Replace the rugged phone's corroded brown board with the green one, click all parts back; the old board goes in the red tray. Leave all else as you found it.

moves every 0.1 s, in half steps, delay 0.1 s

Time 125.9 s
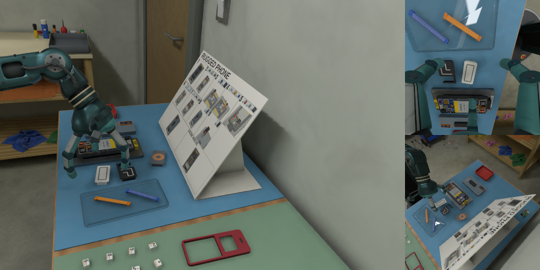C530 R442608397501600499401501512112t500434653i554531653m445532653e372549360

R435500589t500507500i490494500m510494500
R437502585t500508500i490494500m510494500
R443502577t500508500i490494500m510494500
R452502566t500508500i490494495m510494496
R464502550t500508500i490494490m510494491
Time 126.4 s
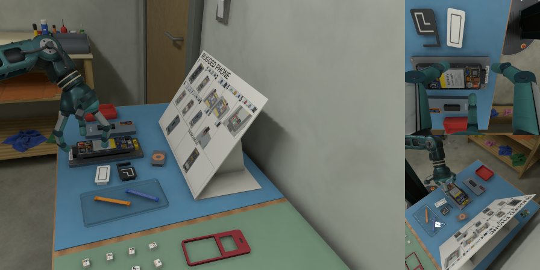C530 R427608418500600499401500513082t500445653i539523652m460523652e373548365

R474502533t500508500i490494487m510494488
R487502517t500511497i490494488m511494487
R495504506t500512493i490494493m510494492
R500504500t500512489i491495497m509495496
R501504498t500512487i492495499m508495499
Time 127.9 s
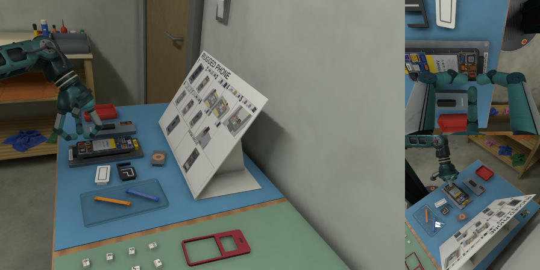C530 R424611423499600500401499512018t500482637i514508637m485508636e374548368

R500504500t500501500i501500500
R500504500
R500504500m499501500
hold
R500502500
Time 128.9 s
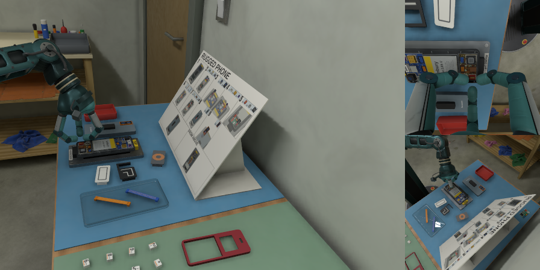C530 R424613423499600500401499512017t500483637i515508636m486508636e374548368

hold
R500502500
R500502500
hold
R500502500
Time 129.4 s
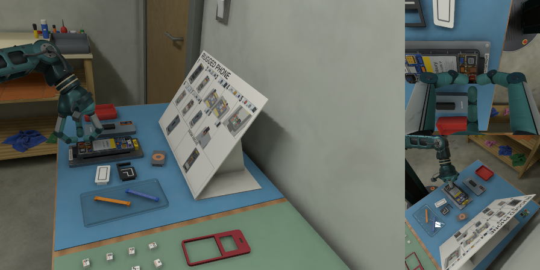C530 R424613423499600500401500512017t500483637i515508636m486508636e374548368

hold
hold
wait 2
R500510500
R500518500501500498500
R500520500
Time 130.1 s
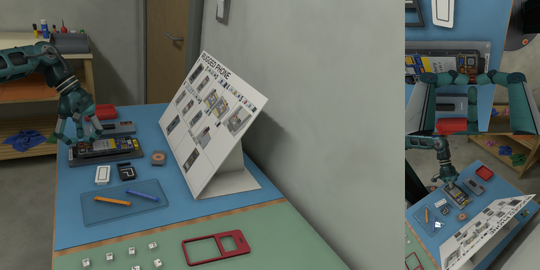C530 R424615423499600500401499513017t500483637i515508636m486508636e374548368

R500514500
R500508500
hold
R500500500
hold
Rt500503500i498499500m502499500
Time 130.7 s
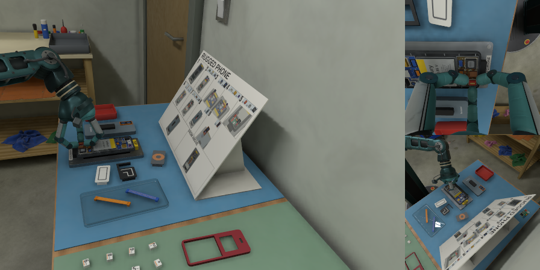C530 R424617423500600500401500512017t500483637i515508636m486508636e374548368

Rt500505500i496498500m504498500
Rt500505500
Rt500505500i496497500m504498500
Rt500504500i496497500m504498500
Rt500499500i496497500m500500499
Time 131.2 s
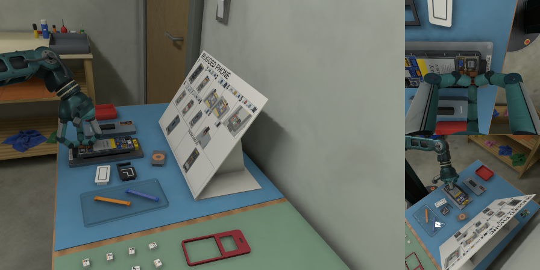C530 R424617423500600500401500512008t500488637i511506637m489507637e374548368

Rt500501498i498499498m503499498
Rt500503496i495497495m505497495
Rt500505497m506496496
Rt500503498i497498497m504497497
hold
hold
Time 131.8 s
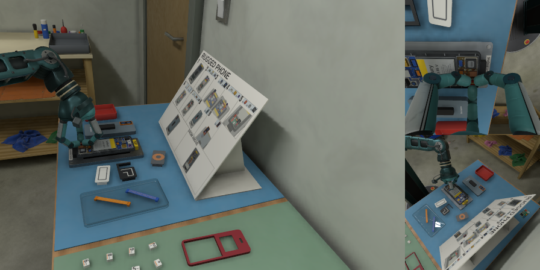C530 R424617423500600500401500512008t500488636i510506637m489507636e374548368

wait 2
R500498500
R500494500
R500492500
R500488500
R500486500
hold
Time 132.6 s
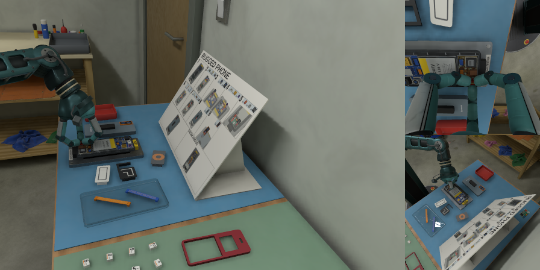C530 R424615423500600500401500512008t500488636i510506637m489507637e374548368

hold
hold
R490492513500502500500
R478486526501506498500
R463498545501514498500
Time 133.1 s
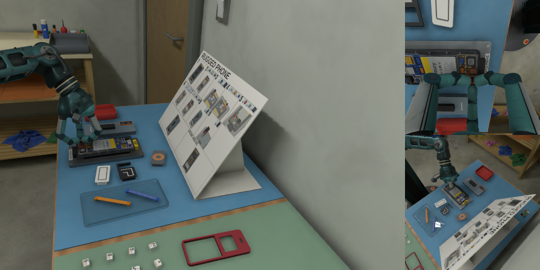C530 R422614424500600500401500513008t500488636i510506637m489507637e374548369

R452516556500520497500
R449530559500520497500
R457538550501516496500
R472538534501512498500
R484530518i496498497m505496497
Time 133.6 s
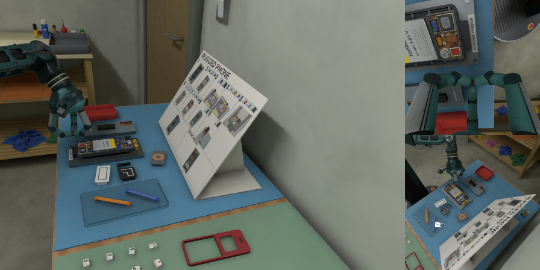C530 R411620437504600501404503528008t500488636i510506637m489507637e375545381

R494522508502504501500
R499516502m505496496
Rm505496496
hold
hold
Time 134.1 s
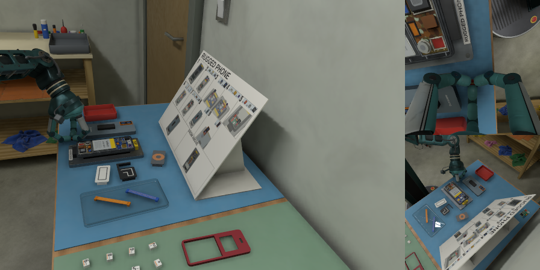C530 R410624439503600501405503530008t500488636i510506637m489506637e375545383

Rt500502499i498499498m502498498
Rt500500499i499500500m501500500
Rt500499500i501501500m499501500
Rt500498500i502501500m498501500
Rt500497500i503502500m497502500
Rt500495500i504502500m497502500
hold
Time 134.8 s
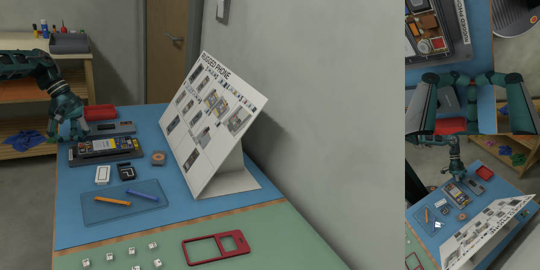C530 R410624439503600501405503530014t500485636i513508636m486508637e375545383

Rt500498500
hold
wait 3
R500494500t500501500i499500500m501500500
R501486498500502500500
R513470490500512500500
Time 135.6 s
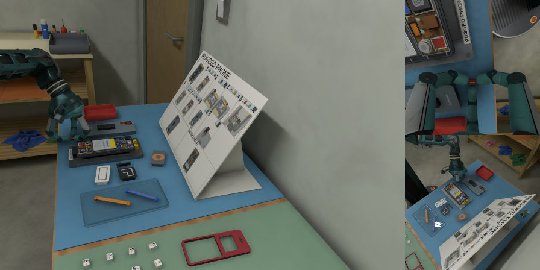C530 R410623439503600501405503530017t500483636i515508637m485508637e375545383

R526456479499524502500
R539456469500534503500
R546464462500538503500
R552480459499538504500
R553490460499536504500
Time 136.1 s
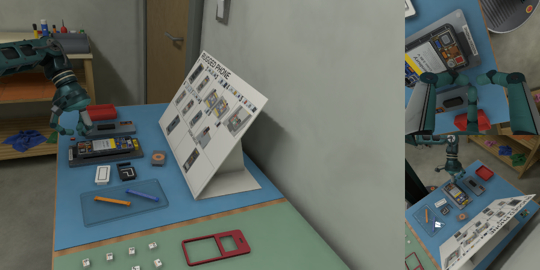C530 R419614432502600501415501553016t500484636i514508636m486508637e377545381

R545500464499528502500
R533504473500518500500
R518504486498508499500
hold
hold
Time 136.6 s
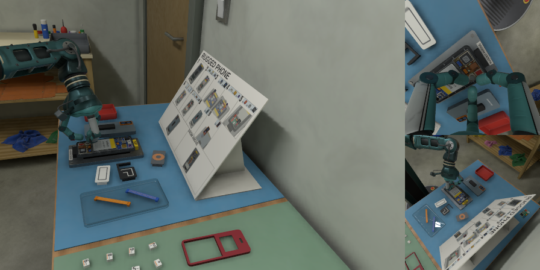C530 R427614425500600500426500567016t500484636i514508636m486508637e382545381

R500500500500500500500
R500502500
R500508500
R499516502
R499518502
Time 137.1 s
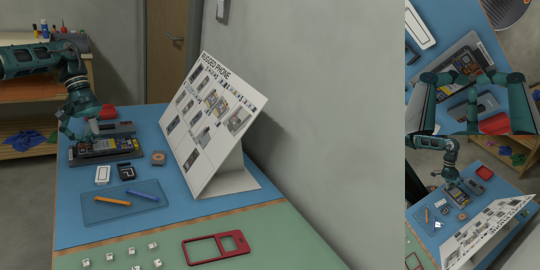C530 R427615425500600500426500567016t500484636i514508636m486508637e382545381

R500514500
R500508500
hold
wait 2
R501500498t500505500i496497500m504497500
hold
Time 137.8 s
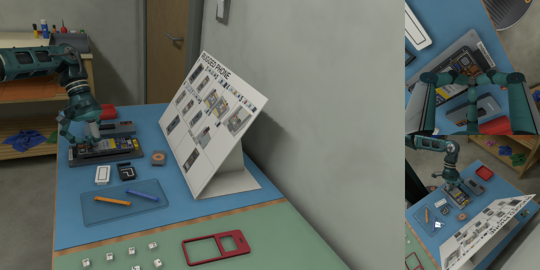C530 R427617425500600500426500567016t500484636i514508636m486508637e382544381

Ri496497500m505497500
Rt500504500i495497500m505497500
Rt500504500m505497500
Rt500501499i498499498m502499498
Rt500503497i495497495m504497495
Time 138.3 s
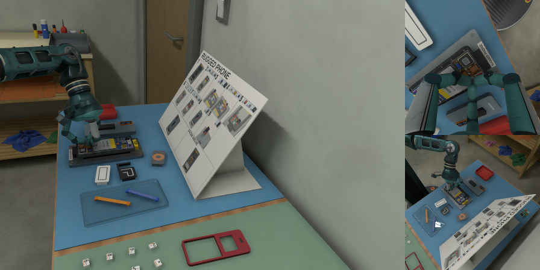C530 R427617425500600500426500567006t500489637i510506638m490506638e382544381

hold
Rt500503497m505497496
hold
hold
R500500500
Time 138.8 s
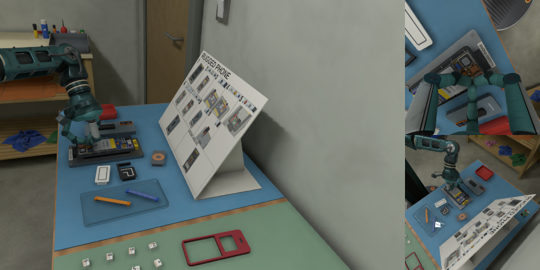C530 R427617425500600500426500567007t500488636i510506637m490506637e382544381

R500498500
R500494500
R500492500
R500488500
R500488500
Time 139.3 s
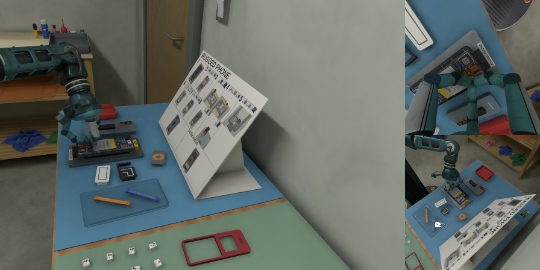C530 R427616425500600500426500567007t500488636i510506637m490506637e382545381

R500490500
hold
hold
hold
R502492484500504500500
R504484465500506500500
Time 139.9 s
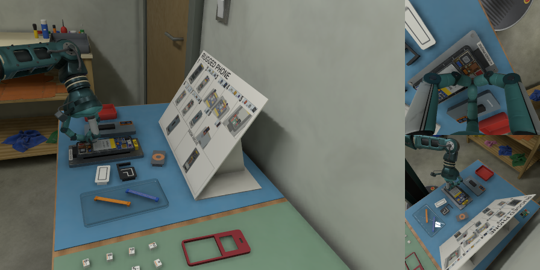C530 R427615425500600500426500567007t500488636i510506637m490506637e381545380

R507484438500512500500
R508490413500518500500
R509502399500522500500
R510516395499524502500
R511528397499526502500
